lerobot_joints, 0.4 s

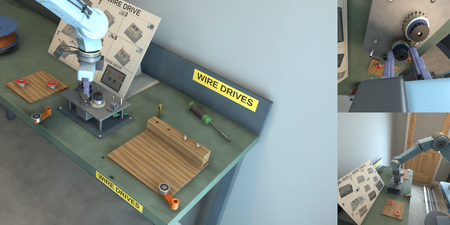R joints -17 48 -13 85 -3 58 33, 637 101 93, -2 1 -100, -75 -66 1, 32. Torso joints 520. Base. Camera -2 -619 707, 68 44 -59, 62 -77 14
{"j1.pos": -17.4, "j2.pos": 47.6, "j3.pos": -12.8, "j4.pos": 85.0, "j5.pos": -2.6, "j6.pos": 58.4, "j7.pos": 33.4, "grip.pos": 44, "t1.pos": 520.0, "forward.pos": 0.0, "left.pos": 0.0, "turn_left.pos": 0.0}

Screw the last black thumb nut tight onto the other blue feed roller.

{"j1.pos": -9.5, "j2.pos": 45.5, "j3.pos": 1.7, "j4.pos": 87.9, "j5.pos": -15.8, "j6.pos": 55.7, "j7.pos": -9.1, "grip.pos": 44, "t1.pos": 520.0, "forward.pos": 0.0, "left.pos": 0.0, "turn_left.pos": 0.0}
